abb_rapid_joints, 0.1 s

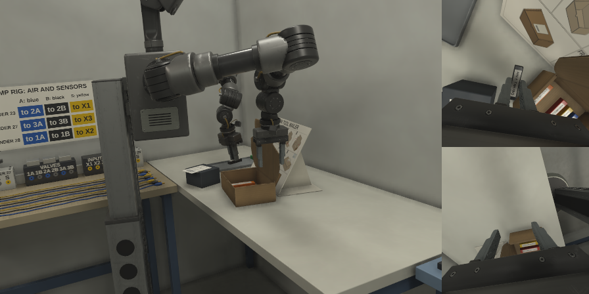R joints 102 23 -112 127 -66 -2 99, 406 -142 197, 0 7 -100, -100 -5 0, 66. L joints 92 39 -126 139 -73 -34 40, 362 305 116, 18 11 -98, 52 -85 0, 17. Torso joints 877. Base. Camera 46 -1415 540, 14 97 -21, 98 -16 -7
T_ROB_R: MoveAbsJ [101.9,22.6,-112.3,126.8,-65.6,-2.3,98.8], vmax, fine, tool0;
T_ROB_R: g_MoveTo 66.4;
T_ROB_L: MoveAbsJ [91.7,38.5,-125.6,138.6,-73.0,-33.7,39.5], vmax, fine, tool0;
T_ROB_L: g_MoveTo 16.8;
Set_torso [877.2];
Set_base [0.0,0.0,0.0];

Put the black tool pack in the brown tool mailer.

T_ROB_R: MoveAbsJ [102.2,22.6,-112.1,127.1,-65.7,-1.9,99.1], vmax, fine, tool0;
T_ROB_L: MoveAbsJ [90.9,28.0,-124.1,139.6,-74.0,-34.3,36.3], vmax, fine, tool0;
T_ROB_L: g_MoveTo 0.0;
Set_torso [874.8];
